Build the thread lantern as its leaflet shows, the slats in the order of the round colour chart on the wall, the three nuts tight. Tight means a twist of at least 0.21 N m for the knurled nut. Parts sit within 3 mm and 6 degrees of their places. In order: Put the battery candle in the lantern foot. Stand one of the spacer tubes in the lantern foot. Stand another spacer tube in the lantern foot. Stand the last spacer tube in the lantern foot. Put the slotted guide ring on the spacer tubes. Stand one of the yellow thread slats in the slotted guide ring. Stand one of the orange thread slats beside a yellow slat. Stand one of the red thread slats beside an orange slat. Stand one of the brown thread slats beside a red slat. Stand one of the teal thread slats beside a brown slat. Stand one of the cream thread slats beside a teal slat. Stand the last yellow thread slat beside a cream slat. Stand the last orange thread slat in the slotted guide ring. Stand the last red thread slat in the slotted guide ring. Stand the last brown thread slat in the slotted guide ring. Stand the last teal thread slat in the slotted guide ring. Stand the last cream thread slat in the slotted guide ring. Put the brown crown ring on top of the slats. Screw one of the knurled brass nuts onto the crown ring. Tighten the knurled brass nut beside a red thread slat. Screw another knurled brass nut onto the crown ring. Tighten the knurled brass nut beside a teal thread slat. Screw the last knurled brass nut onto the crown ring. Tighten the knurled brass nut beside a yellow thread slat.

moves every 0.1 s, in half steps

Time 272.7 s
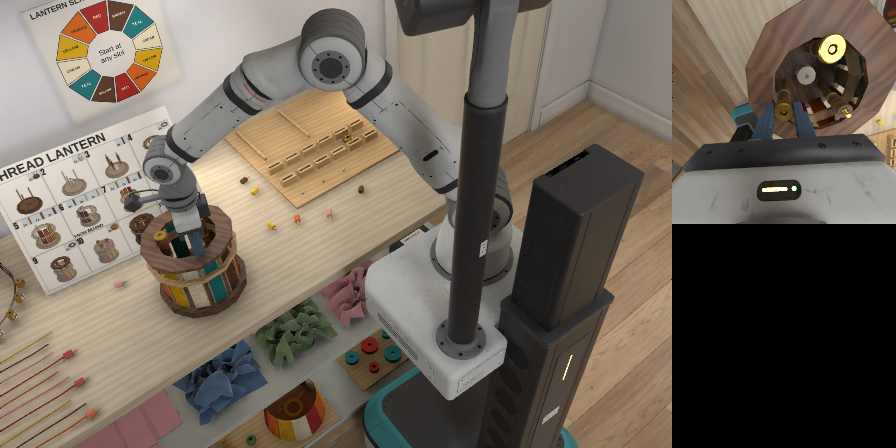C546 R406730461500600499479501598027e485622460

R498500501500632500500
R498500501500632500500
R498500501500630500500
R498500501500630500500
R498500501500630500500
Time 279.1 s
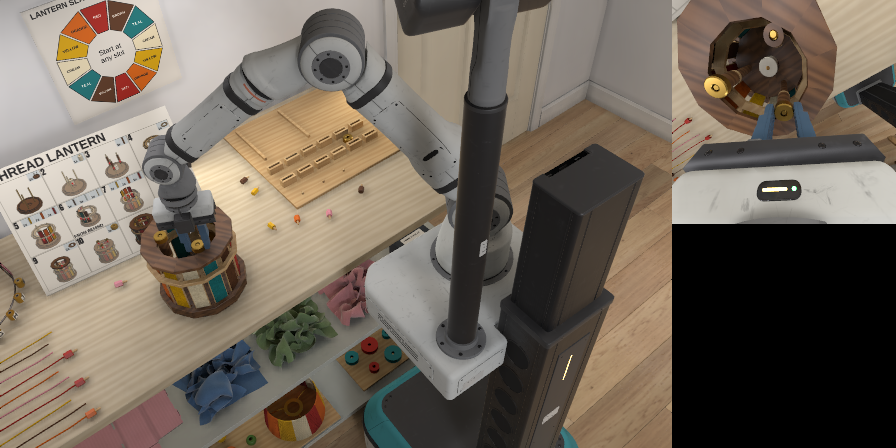C546 R406730462500600500600500504027e485622460

R499500498500620500500
R497500499500622500500
R497500499500622500500
R498500501501622502500
R498500501501596502500
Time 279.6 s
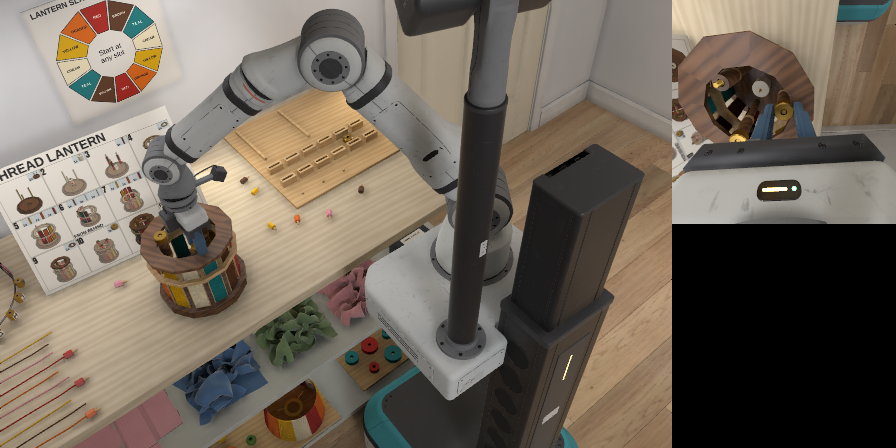C546 R406730461500600500555500417027e484622460

R498500501500552500500
hold
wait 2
R500500500500502500515
hold
hold
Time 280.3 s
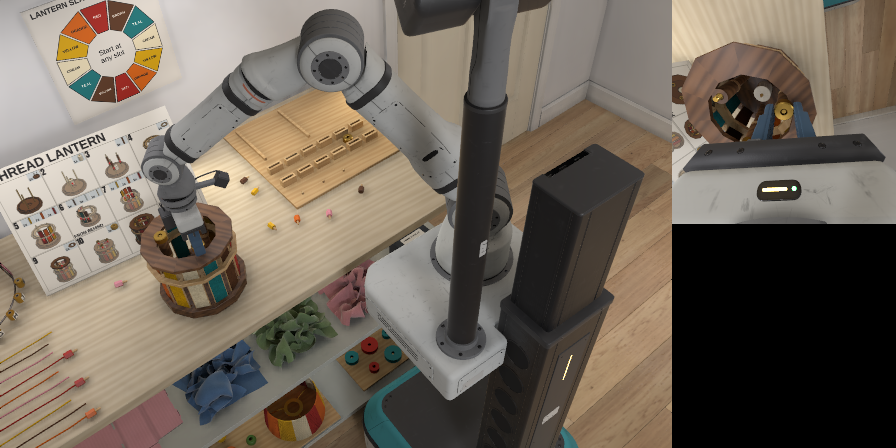C546 R405730461500600499544499410027e484622460

hold
hold
hold
R501492502
R503478505
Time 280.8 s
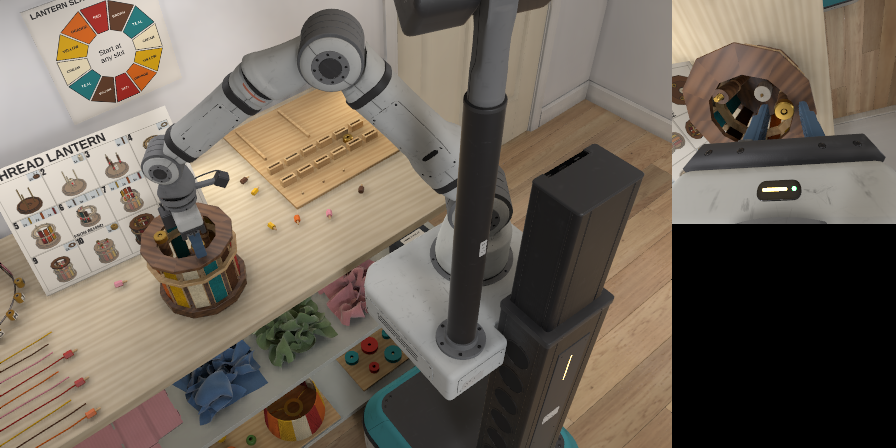C546 R405729462500600499543499410042e484622460

R513462525500496500500
R532456553500492500500
R548460579500488500500
R558472594500482500500
R559484598500476500500
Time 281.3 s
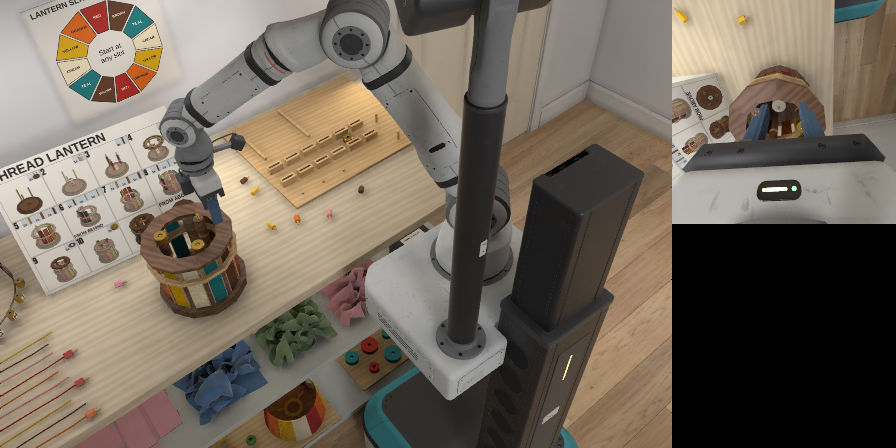C546 R415720478500600499552500415042e494616465

R560492599500470500500
R560496599500468500500
R561498601502466499500
R561500601502466499500
R559498600502466499500
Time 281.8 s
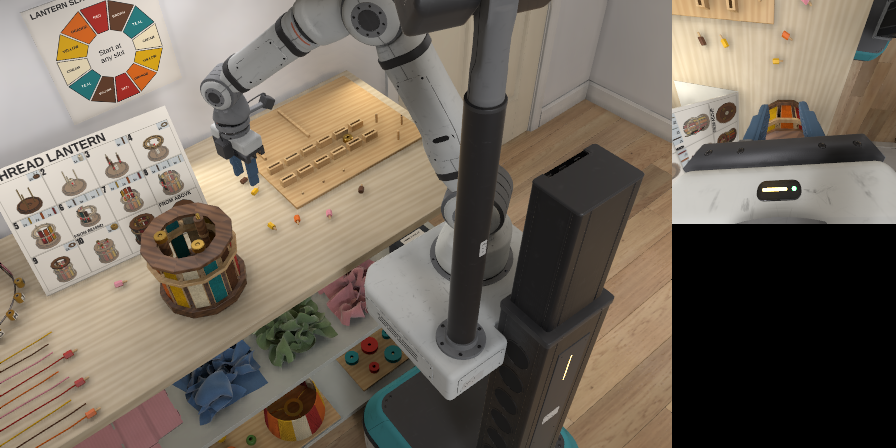C546 R430719503499600499574500433042e503612473

R560500599500468500500
R560500599500468500500
R560500599500466500500
R560500599502466499500
R560500599502466499500
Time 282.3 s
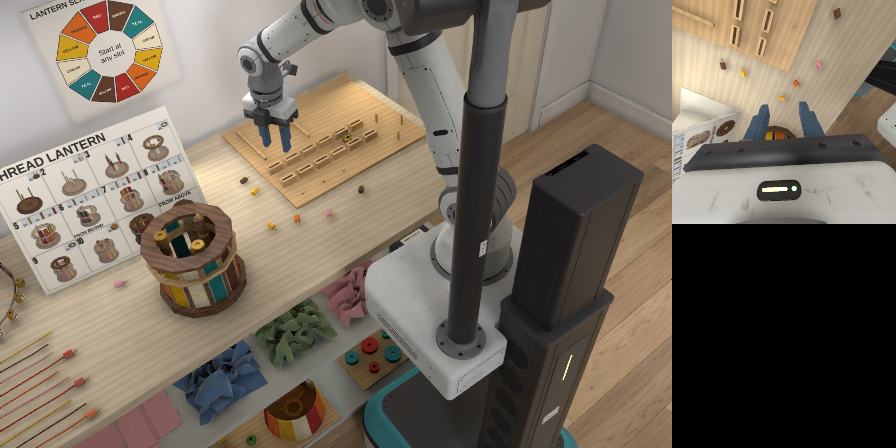C546 R445719528499600499590501456042e509612482

R561502601502466499500
R559506600502464499500
R559510600502464499500
R559516600502462499500
R560518599500462500500
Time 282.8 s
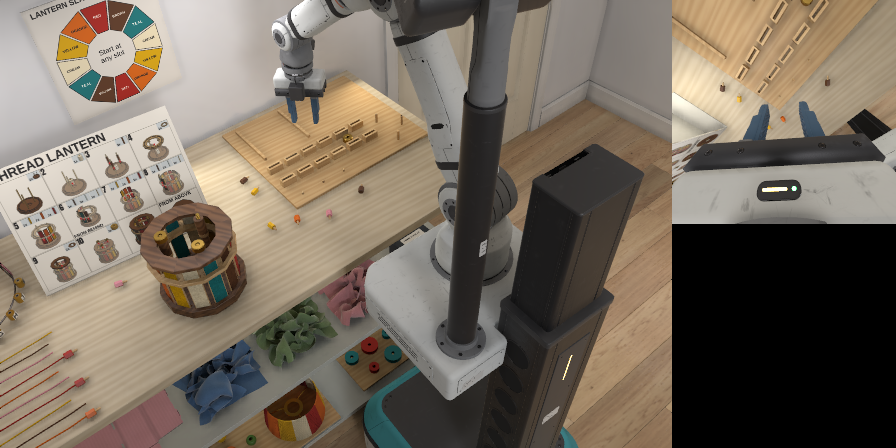C546 R460722554499600500599501487042e513614493

R559524598500460500500
R557530597502460499500
R555540593502458499500
R553550590502456499500
R549564583502458499500
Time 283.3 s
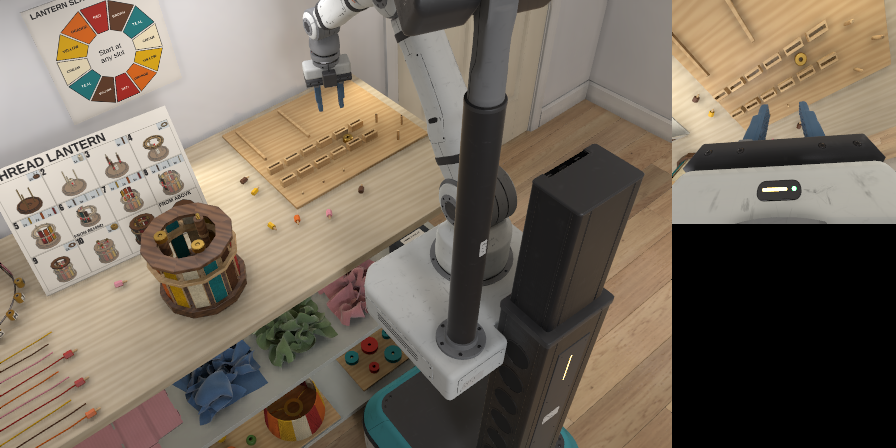C546 R474731577499600500597501523042e514621508

R544576572502464499500
R534588557502472499500
R526596541500482500500
R516588526501490502500
R506568511
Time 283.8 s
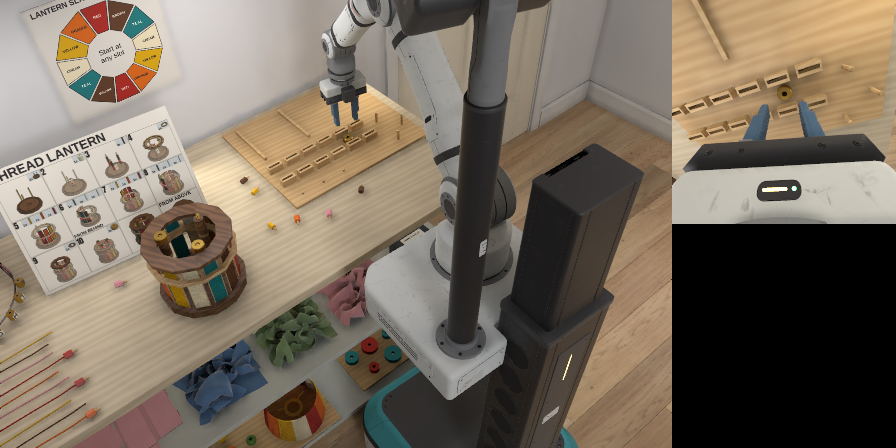C546 R481753589499600500592501540042e513634524

R501538502503498501500
R501516497
hold
hold
hold
R498512501
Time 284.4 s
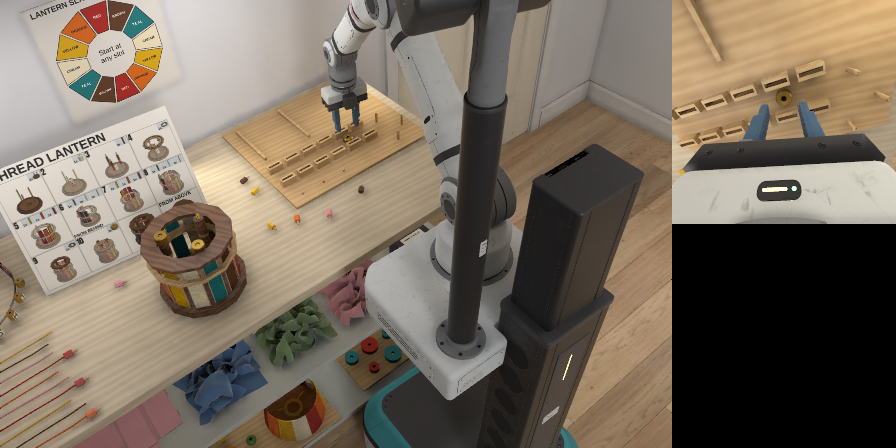C546 R481757589499600501591501540042e512636526

R499524503
R498538501
R500544500
R499542498
R500532500
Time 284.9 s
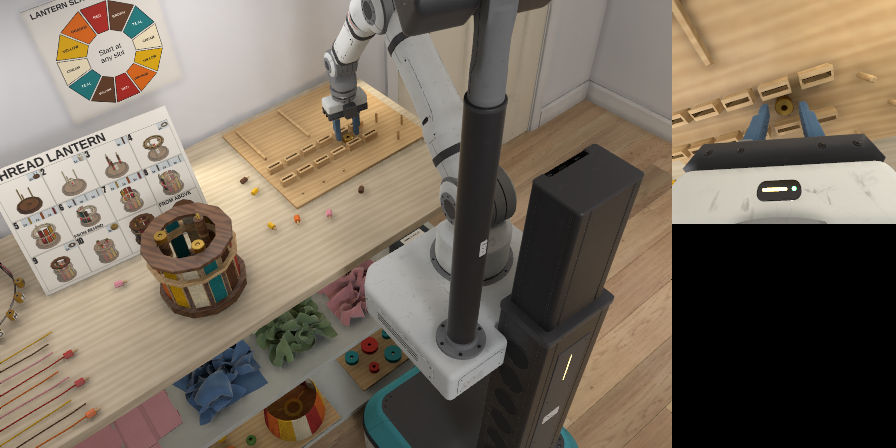C546 R481765589499600500591501540042e510641530

R500518500
hold
hold
hold
R500498500500500500460
R500498500500500500460
